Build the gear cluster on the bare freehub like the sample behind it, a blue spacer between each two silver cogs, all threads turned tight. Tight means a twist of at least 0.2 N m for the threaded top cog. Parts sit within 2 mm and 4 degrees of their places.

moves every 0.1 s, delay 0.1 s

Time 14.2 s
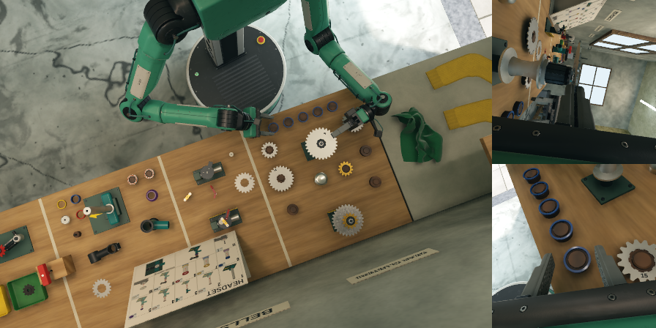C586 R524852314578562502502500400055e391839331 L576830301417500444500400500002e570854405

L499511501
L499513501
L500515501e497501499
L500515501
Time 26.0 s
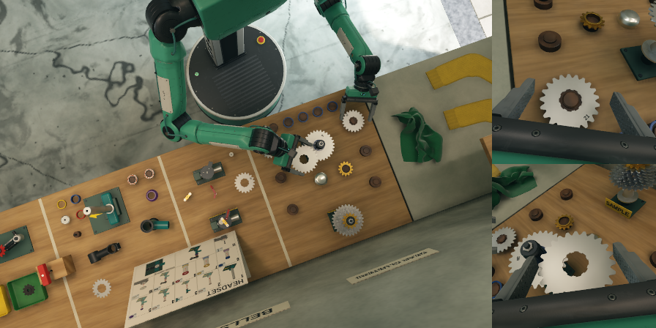C586 R555823280578559479474500403101e431837311 L605853321497561420400500504102e580856446

R530493530500490499500
R526500527500493499500
R521505521500495500500
R512511513500497500500
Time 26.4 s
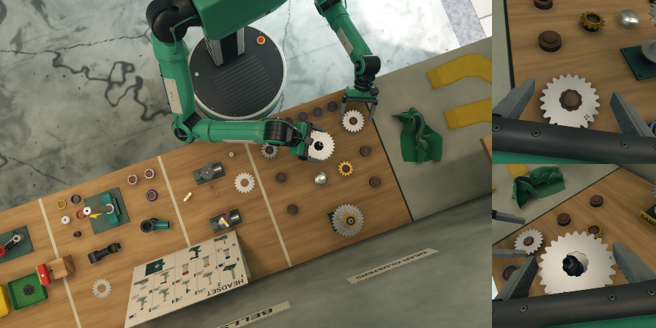C586 R567822292580559489486500401101e442836310 L605853321497561420400500504102e580856446

R504513506
R499509502
hold
hold
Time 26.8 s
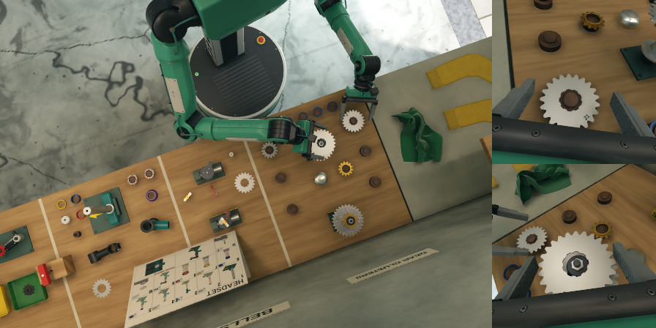C586 R569826294580559491488500401101e444838312 L605853321497561420400500504102e580856446

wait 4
R498499500
hold
hold
hold
R500502501
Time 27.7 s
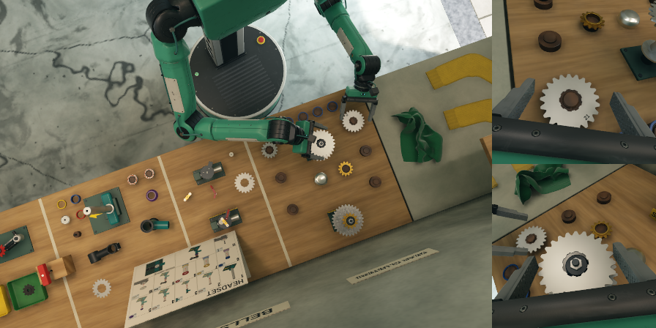C586 R569826294580559490488500401101e443838312 L605853321497561420400500504102e580856446

R500505500
R500507500
R499508501
R499511501
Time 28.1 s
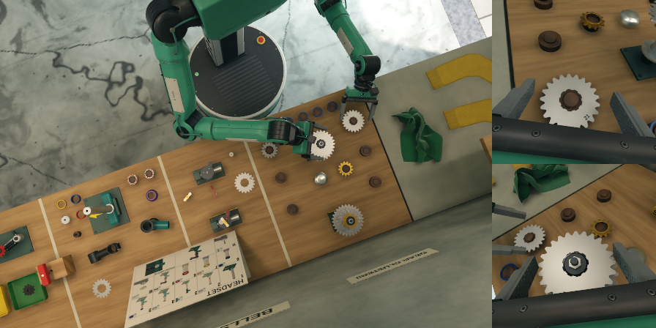C586 R569829294580559491488500401101e443838313 L605853321497561420400500504102e580856446

R499514501
R499514501e498506507
R499512501e499506507
R499507501
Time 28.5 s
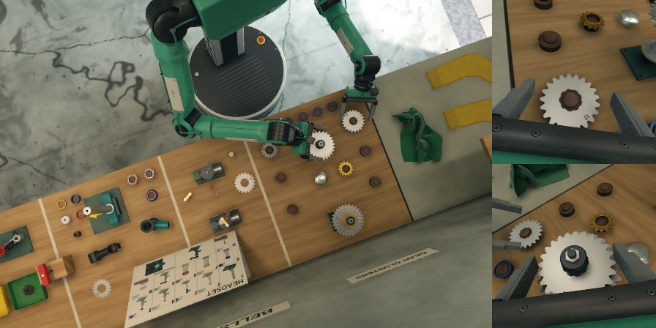C586 R569835294580559491488500401101e441841315 L605853321497561420400500504102e580856446

R499502501
hold
hold
R499499501500500500510
hold
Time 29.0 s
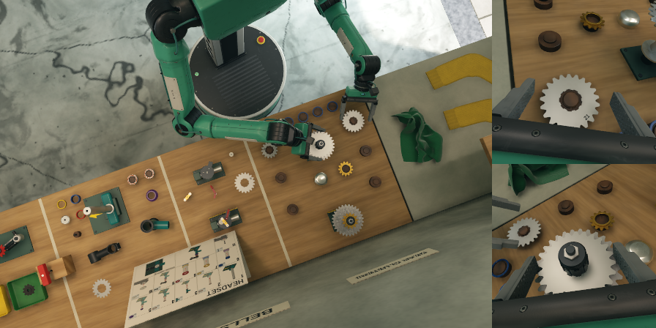C586 R569836294580559490488500401103e441842316 L605853321497561420400500504102e580856446

hold
hold
R493497501
R483493502
R471490505500499500500
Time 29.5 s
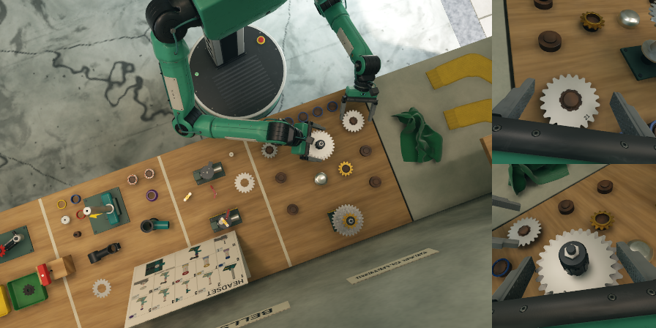C586 R568836294580559490488500401110e440842316 L605853321497561420400500504102e580856446

R460487509500497501500
R456492517500496501500
R458503527500495501500
R465515535500495501460
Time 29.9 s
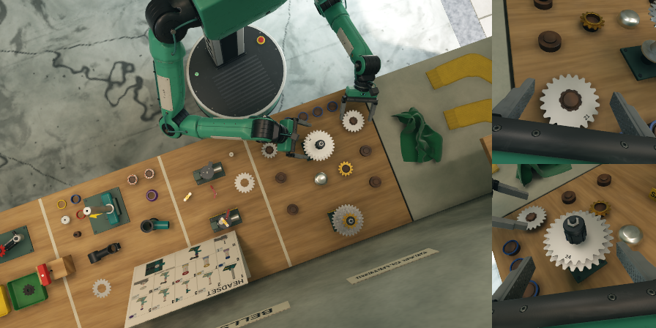C586 R553832298580560493491500400110e427841316 L605853321497560420400500504102e580856446

R473523540501495501460
R481529540501495501460
R486531535500496501479
R491529526500497501500
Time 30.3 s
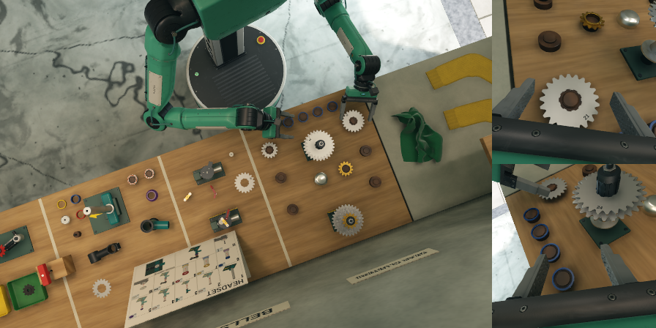C586 R541841313579561499499500400070e412844324 L605853321497560420400500504102e580856446

R498523513500498501500
R502516505
hold
hold
